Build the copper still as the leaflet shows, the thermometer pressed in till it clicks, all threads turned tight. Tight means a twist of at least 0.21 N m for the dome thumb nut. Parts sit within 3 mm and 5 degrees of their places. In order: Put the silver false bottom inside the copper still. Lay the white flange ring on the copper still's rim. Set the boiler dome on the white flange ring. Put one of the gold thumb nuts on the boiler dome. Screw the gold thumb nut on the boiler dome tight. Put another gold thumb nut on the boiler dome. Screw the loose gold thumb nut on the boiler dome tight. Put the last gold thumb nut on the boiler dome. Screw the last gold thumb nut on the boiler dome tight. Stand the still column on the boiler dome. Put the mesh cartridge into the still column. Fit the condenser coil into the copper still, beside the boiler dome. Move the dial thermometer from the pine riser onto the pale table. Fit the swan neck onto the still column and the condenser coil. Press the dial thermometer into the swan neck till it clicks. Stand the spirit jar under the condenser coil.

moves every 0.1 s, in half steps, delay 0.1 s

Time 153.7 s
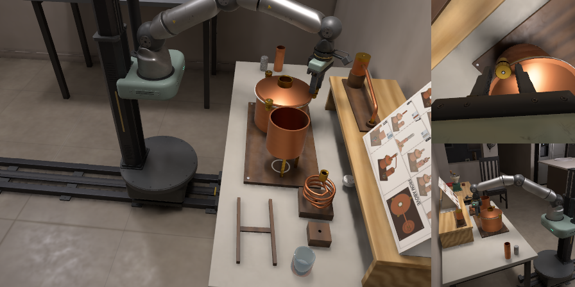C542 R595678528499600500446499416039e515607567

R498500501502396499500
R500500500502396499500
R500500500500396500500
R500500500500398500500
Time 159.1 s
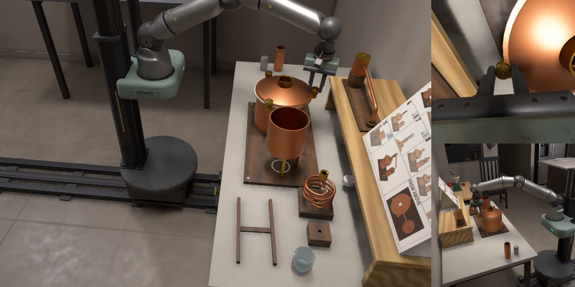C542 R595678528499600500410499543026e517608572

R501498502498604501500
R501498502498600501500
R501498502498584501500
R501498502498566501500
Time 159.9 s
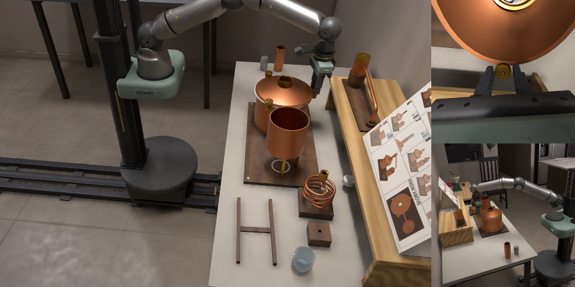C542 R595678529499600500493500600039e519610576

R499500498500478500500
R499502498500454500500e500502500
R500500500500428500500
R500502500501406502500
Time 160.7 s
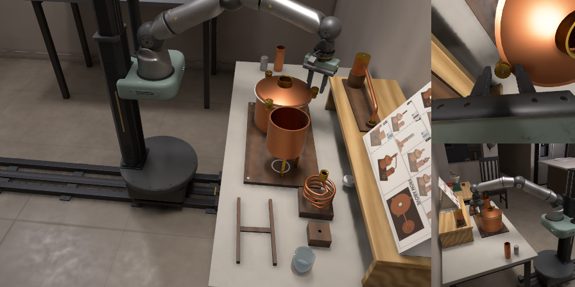C542 R595678529499600500411499546039e518609573

R500498500500398500500
R500500500502398499500
R500502500503396501500
R500500500501396502500
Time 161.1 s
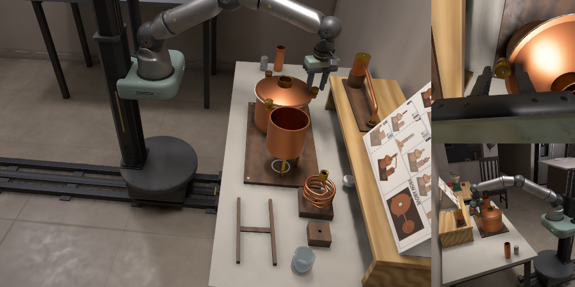C542 R595677529499600500404499470039e516608570

R500500500500396500500
R500500500502396499500
R500500500503396501500
R500500500503398501500
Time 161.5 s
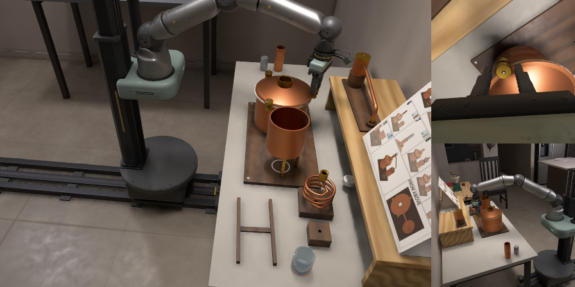C542 R595678529499600500454500411039e514607567

R500500500502396499500
R500500500500396500500
R500500500500396500500
R500500500502396499500
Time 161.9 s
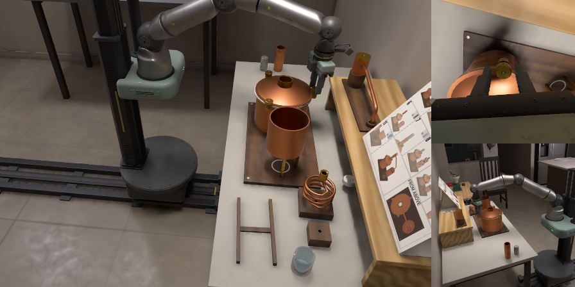C542 R595678529499600500530500405039e513607563

R499500498502398499500
R500500500500398500500
R501500502501396502500
R500500500503396501500
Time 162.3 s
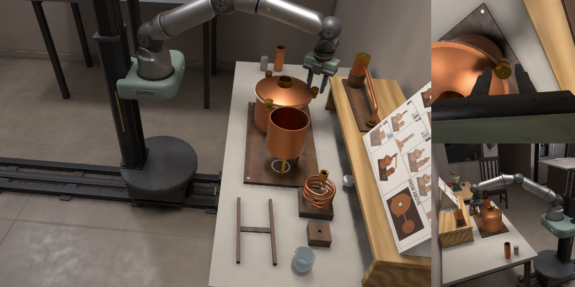C542 R595678529499600500589501454039e511607560

R500500500502396499500
R500500500500400500500
R500500500500416500500
R500502500502434499500
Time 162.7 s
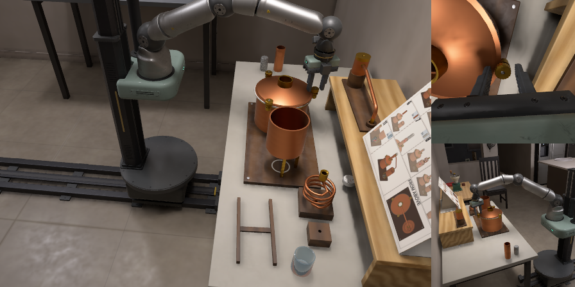C542 R595677529499600500594501534039e510608556

R500500500502454499500
R500500500500472500481
R500500500500488500500
hold
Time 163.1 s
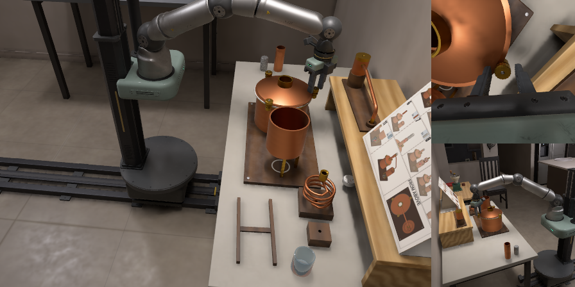C542 R595678529499600500583501556027e510609555

hold
hold
R501500502500500500493
R501500502500500500504
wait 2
R500500500500526500500
R501500502500554500500
R501500502498580501500
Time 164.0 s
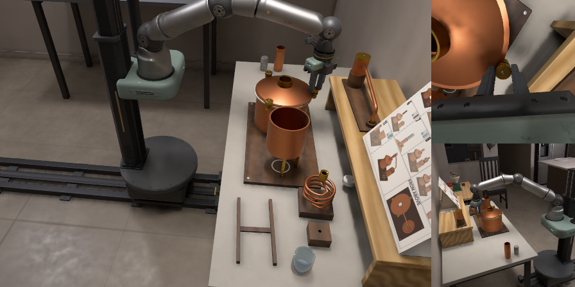C542 R595678529499600500590501544026e510608555

R501500502498598501500
R500500500498608501500
R500500500498610501500
R500500500498608501500
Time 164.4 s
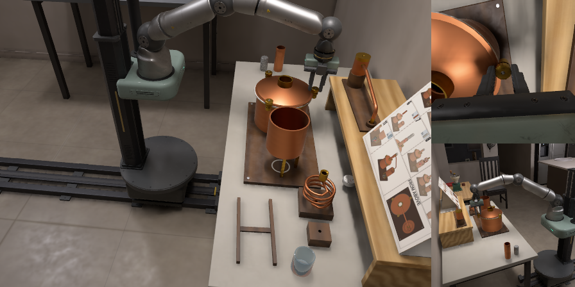C542 R595678529499600501596501472026e511608558

R500500500498608501500
R500500500498610501500
R498500501498610501500
R498500501498608501500
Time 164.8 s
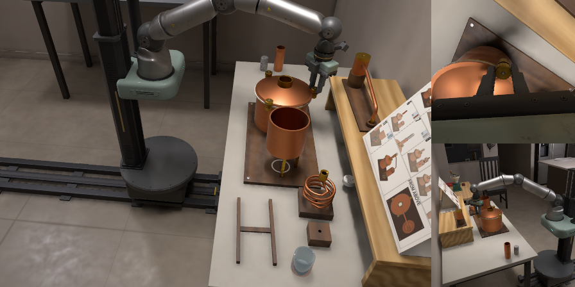C542 R595678528499600501544501410026e512608561

R498500501498608501500
R498500501498610501500
R498500501497610502500
R499500503497608502500
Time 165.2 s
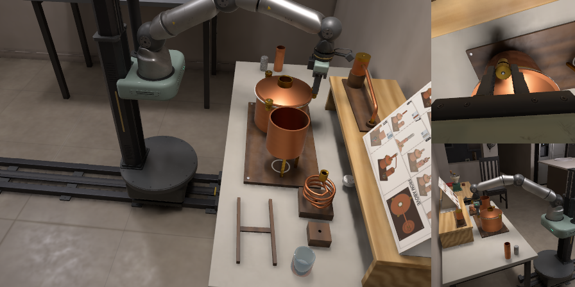C542 R595678528500600501464500407026e514607565

R499500503498608501500
R499500503498608501500
R499500503498610501500
R499500503498610501500
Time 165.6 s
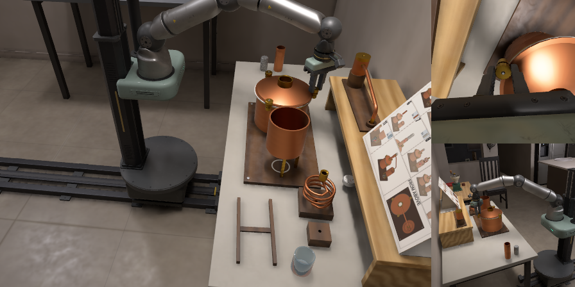C542 R595678528499600500407499463026e515608569

R499500503498608501500
R499500503498608501500
R501500504498606501500
R501500504500590500500
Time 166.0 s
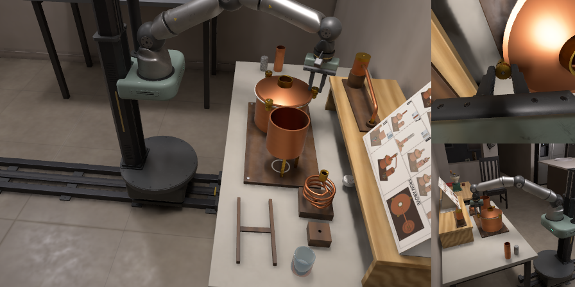C542 R595678528499600500410499543026e517609572

R502500503500570500500
R502500503500554500500
R502500503500542500500
R501500502500532500500
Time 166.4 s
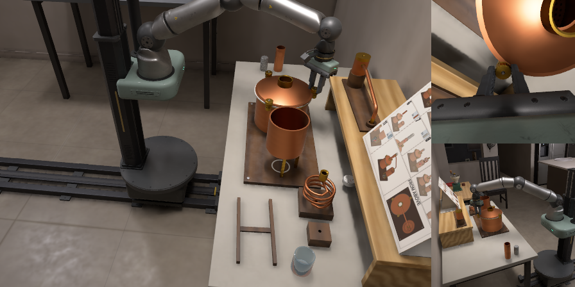C542 R595678528499600500442499581026e518610574

R501500502500526500500
R501500502500516500500
hold
hold
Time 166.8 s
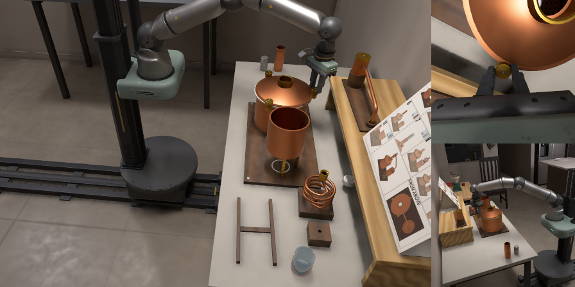C542 R595678529499600500454499589027e519610575

R498500501500518500500
R498500501500532500500
R498500501500538500500
R498500501500538500500
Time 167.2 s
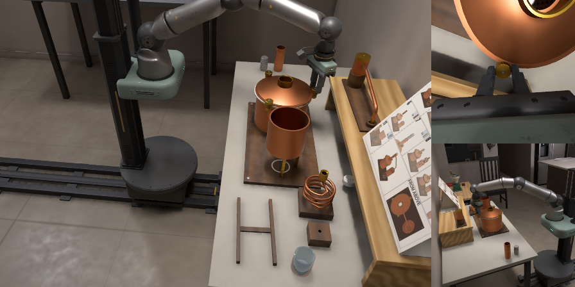C542 R595678528499600500467500595027e519610575

R498500501500536500500
R498500501501530502500
R499500503501518502500
R501500502500506500500
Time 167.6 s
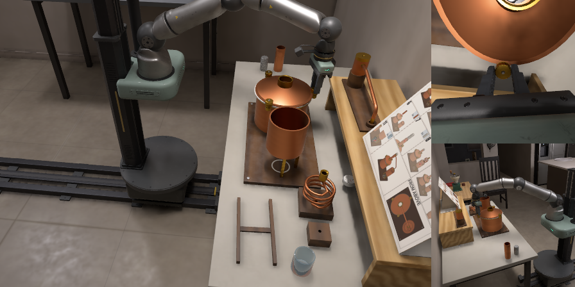C542 R595678528499600500490500600027e519611576

hold
hold
R501500502500500500514
hold
hold
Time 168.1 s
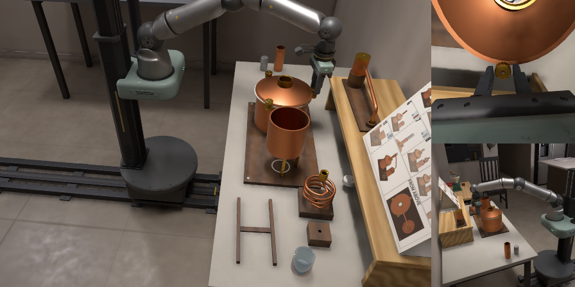C542 R595678529499600500491500600040e519611576

hold
R498490501
R499472503
R497456514500498500500
R496450534500494500500
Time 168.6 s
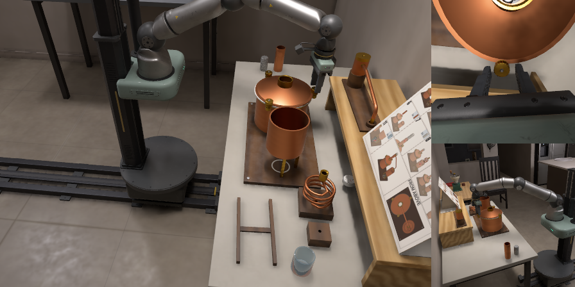C542 R595675529499600500491500600040e519610576

R492456560500482500503
R487470583500464500500
R487482600500448500504
R487492611500438500500e467452567
